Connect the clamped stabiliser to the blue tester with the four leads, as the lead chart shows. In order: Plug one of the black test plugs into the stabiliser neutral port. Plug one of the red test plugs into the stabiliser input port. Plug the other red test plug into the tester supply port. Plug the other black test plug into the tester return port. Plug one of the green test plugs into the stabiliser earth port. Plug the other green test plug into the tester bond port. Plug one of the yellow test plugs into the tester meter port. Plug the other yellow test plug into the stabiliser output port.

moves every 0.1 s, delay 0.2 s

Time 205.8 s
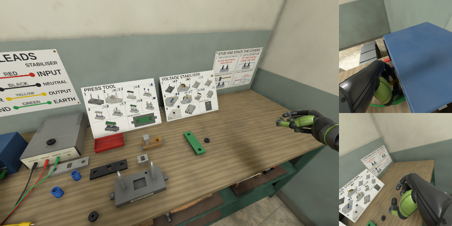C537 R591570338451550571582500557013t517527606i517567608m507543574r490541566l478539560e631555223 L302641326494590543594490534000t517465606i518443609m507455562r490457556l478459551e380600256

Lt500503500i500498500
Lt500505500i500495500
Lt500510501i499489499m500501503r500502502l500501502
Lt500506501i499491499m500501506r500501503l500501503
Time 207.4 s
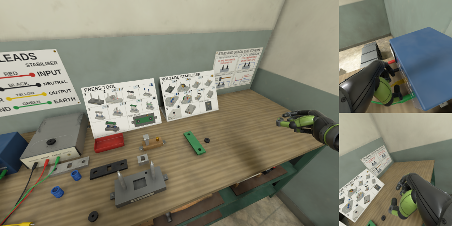C537 R591570338451550571582500557013t517527606i517567608m507543574r490541566l478539560e631555223 L304635322494590544594490533015t517473606i517430608m507456574r490459565l478460559e379601251

L523475477507521502500
L526482478509526502500
L528488480510529501500
L528493481509530501500
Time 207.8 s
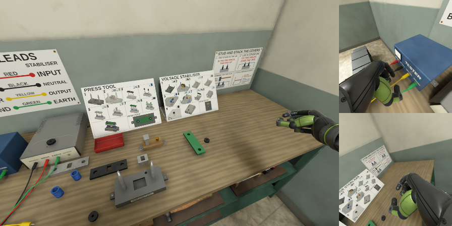C537 R591570338450550571582500557013t517527606i517567608m507543574r490541566l478539560e631555223 L313624313504585552599491507013t517473606i517433608m507456574r490460566l478460559e381606235

L529496481508531500500
L530498481507532500500
L530499482505532500500
L530499482504532500500
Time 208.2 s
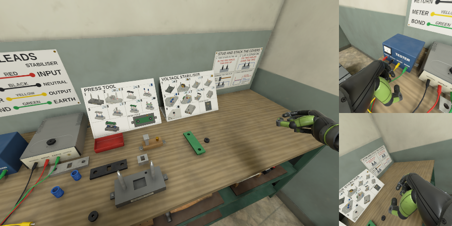C537 R591570338450550571582500557013t517527606i517567608m507543574r490541566l478539560e631555223 L327621305528579554592493462013t517473606i517433607m507456574r490460566l478460559e387610220

L531499483502533501500
L531500484501533502500
L531503485500532503500
L530507486500532504500
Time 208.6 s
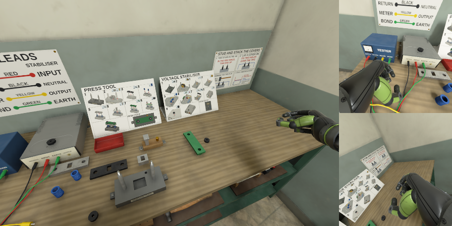C537 R591570338451550571582500557013t517527606i517567608m507543574r490541566l478539560e631555223 L341621296549578538564497423013t517473606i517433607m507456574r490460566l478460559e388609214

L529513487499531506500
L528519488499529507500
L524521489500523507500
L521520491500517506500
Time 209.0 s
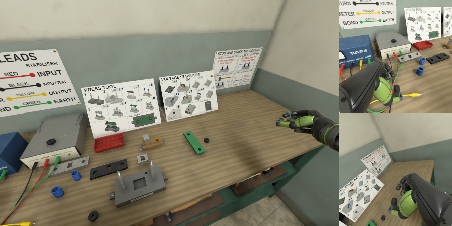C537 R591570338451550571582500557013t517527606i517567608m507543574r490541566l478539560e631555223 L354626289554583513523500403013t517473606i517433607m507456574r490460566l478460559e387606213

L516515495500511504500
L510510498500505502500
L505505499
L502503500
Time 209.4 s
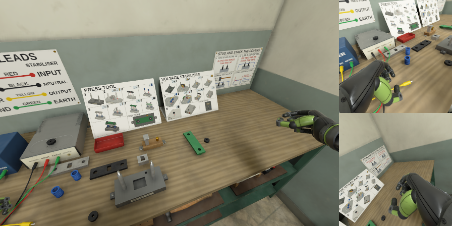C537 R591570338451550571582500557013t517527606i517567608m507543574r490541566l478539560e631555223 L362634285549587501500501400013t517473606i517433607m507456574r490460566l478460559e389608211

L501501500
hold
hold
Le497496497
Le492486489
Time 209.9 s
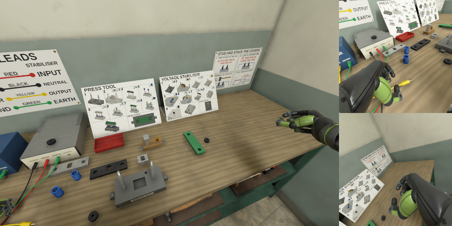C537 R591570338451550571582500557013t517527606i517567608m507543574r490541566l478539560e631555223 L363636285549587501500501400013t517473606i517433607m507456574r490460566l478460559e390609210

Le488478484
Le487474484
L500499499500500501500e487472485
Le487471487
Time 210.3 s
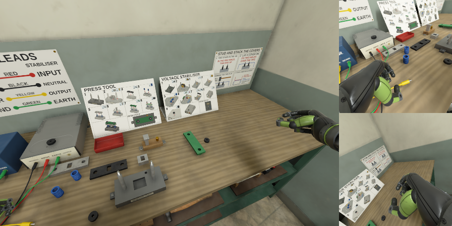C537 R591570338451550571582500557013t517527606i517567608m507543574r490541566l478539560e631555223 L363635285549587500500500400013t517473606i517433607m507456574r490460566l478460559e387603206

L500499500500500500500e487471490
Le487470493
Le488471495
Le488470497
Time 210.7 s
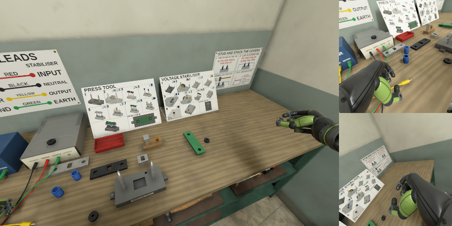C537 R591570338450550571582500557013t517527606i517567608m507543574r490541566l478539560e631555223 L363636285548588500499500400013t517473606i517433607m507456574r490460566l478460559e381591201

Le491476499
hold
hold
hold
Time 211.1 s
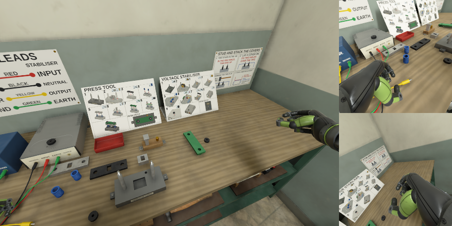C537 R591570338451550571582500557013t517527606i517567608m507543574r490541566l478539560e631555223 L363636285549587500499500400013t517473606i517433607m507456574r490460566l478460559e376579199

L500499500
hold
L501501501
L504504502
L509509503500499500500e505511498
